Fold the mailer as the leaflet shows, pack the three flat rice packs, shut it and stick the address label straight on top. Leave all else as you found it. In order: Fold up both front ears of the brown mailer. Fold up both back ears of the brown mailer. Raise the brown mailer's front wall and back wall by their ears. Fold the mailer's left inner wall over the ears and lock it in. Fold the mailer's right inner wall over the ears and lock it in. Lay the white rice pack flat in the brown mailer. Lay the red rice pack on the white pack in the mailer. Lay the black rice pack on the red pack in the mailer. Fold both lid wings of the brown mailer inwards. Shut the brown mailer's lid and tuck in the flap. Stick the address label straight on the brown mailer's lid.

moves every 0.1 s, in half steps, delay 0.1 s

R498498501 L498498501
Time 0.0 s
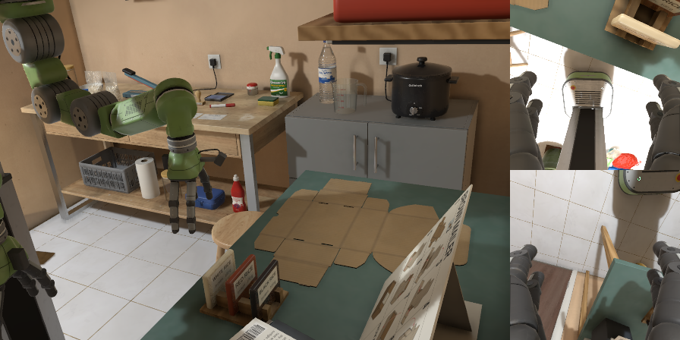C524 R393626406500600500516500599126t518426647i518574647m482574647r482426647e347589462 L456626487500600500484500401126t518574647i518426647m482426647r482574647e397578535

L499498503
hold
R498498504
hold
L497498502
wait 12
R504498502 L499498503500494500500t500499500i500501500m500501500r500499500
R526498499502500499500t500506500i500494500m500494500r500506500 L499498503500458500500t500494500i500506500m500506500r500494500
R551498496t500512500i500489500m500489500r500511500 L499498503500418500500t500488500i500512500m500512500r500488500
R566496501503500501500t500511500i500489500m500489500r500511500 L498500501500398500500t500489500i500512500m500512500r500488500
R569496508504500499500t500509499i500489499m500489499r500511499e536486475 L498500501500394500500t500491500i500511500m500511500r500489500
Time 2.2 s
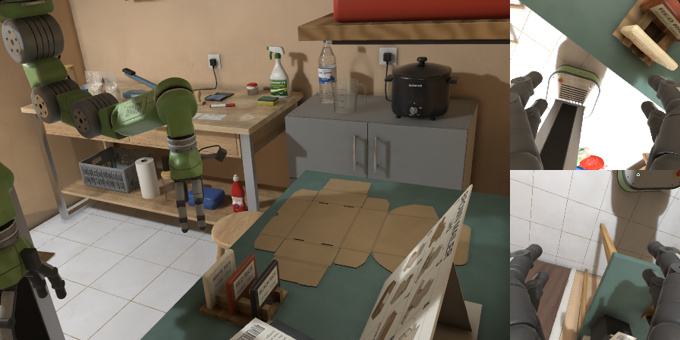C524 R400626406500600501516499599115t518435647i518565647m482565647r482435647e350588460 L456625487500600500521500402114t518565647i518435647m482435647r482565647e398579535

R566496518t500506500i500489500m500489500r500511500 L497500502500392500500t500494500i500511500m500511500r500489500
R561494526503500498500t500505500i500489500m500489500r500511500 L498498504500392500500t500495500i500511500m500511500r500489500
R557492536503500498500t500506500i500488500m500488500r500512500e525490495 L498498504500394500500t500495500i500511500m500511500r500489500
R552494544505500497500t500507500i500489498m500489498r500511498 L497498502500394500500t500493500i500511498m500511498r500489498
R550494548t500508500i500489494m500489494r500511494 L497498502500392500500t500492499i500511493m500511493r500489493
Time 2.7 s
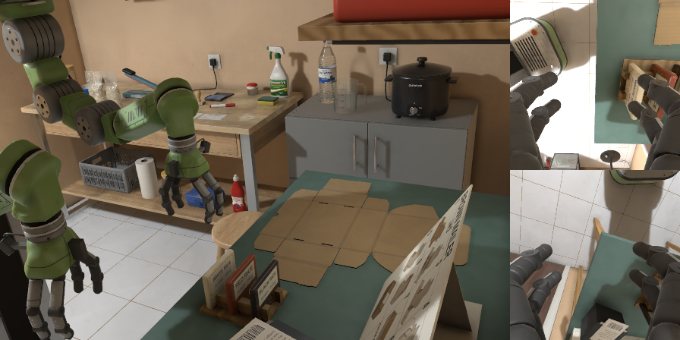C524 R417625412500600505516495599088t518445647i518549647m482549647r482451647e359585455 L457626487500600500592500460088t518555647i518451647m482451647r482549647e399584534

R551494550503500498500t500508500i500488488m500488488r500512488e524496503 L498498501500392500500t500491499i500512488m500512488r500488488e505508497
R550496551503500498500t500508498i500487486m500487486r500513486e521492505 L499498503500394500500t500491498i500512486m500512486r500488486
R546496553506500498500t500509494i500489489m500489489r500511489e521492505 L499500503500394500500t500491495i500511490m500511490r500489490e503500498
R543494555t500509491i500490495m500490495r500510495e520492508 L497500502500392500500t500491492i500511495m500511495r500489495
R543492555503500498500t500510488i500490498m500490498r500510498 L500496510500398500500t500490488i500510498m500510498r500490498e502496503
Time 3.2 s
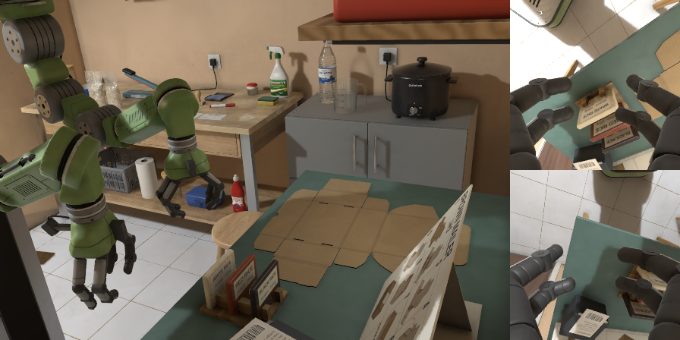C524 R430624424501600509516491598055t518459643i518530631m482530631r482470631e364584456 L457626487500600500586500552055t518541643i518470632m482470632r482530632e399587534

R541496557503500498500t500511490i500495500m500495500r500505500 L509496545497424502500t500489489i500506499m500506499r500494499
R543494555505500497500t500510493i500495500m500495500r500505500 L521492583492454503500t500491493i500505500m500505500r500495500
R542496558504500499500t500508497r500503500 L525494607489470502500t500493497i500503500m500503500r500497500
R542494558504500499500t500508499 L526492611491474501500t500493499
R541494557t500503499i500498499m500498499r500502499 L524492609492474503500t500496499i500502499m500502499r500498499
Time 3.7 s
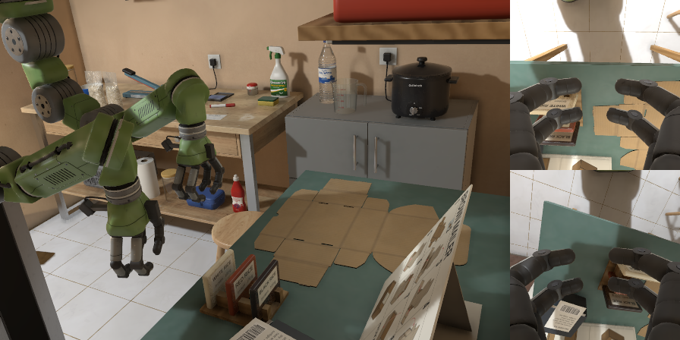C524 R441623438501599512516488598032t518474631i518521631m482521631r482479631e370583458 L461624504499600494548505588032t518527631i518479631m482479631r482521631e399589542

R540496555505500497500t500506497i500491496m500491496r500509496 L525492607492474506500t500493497i500508496m500508496r500492496
R540496555505500497500t500503500i500499500m500499500r500501500 L525492604492474506500t500497500i500501500m500501500r500500501
R540496555506500498500t500503499i500495498m500495498r500505498 L525494604493474505500t500497499i500505498m500505498r500495498
R541494557t500500501i500504502m500504502r500496502 L527492606493474505500t500500501i500496502m500496502r500504502
R539494553503500498500 L523494601492476506500
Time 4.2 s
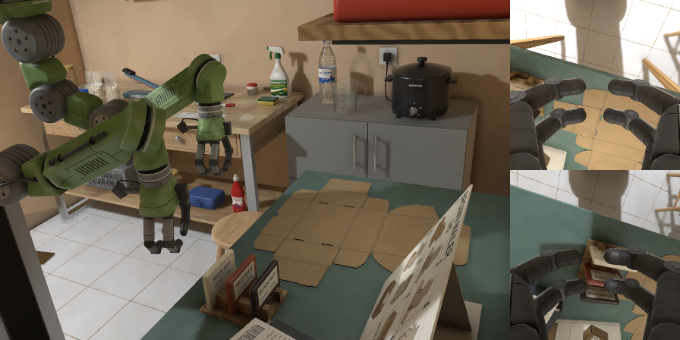C524 R452623453502599516516484597020t518480630i518517629m482517629r482484629e378584460 L468623530498599486526514596020t518520630i518483629m482483629r482517629e399590556

R525496533 L514496566495484503500
R508498512502500499500
R497498499
Rr500499500 L495496496
hold
